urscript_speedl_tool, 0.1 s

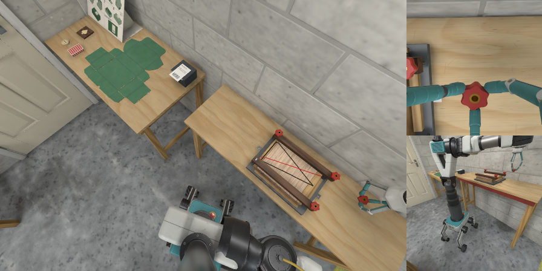R 652 821 42, 6 100 5, 27 3 -96, 29, tips 0 -19 197, 17 11 198, -20 13 199. Base. Head 20 69. Camera 1787, -1 93 37, 100 1 0

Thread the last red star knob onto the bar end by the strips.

speedl(in_tool([-0.114, -0.173, -0.007, 0.05, -0.02, -1.48]), a=5)
rq_move(182)
set_thumb([0.000, 0.000, 0.000])
set_index([-0.011, 0.013, -0.010])
set_middle([0.000, 0.000, -0.010])
set_base([0.000, 0.000, 0.00])
set_head([0.00, 0.00])
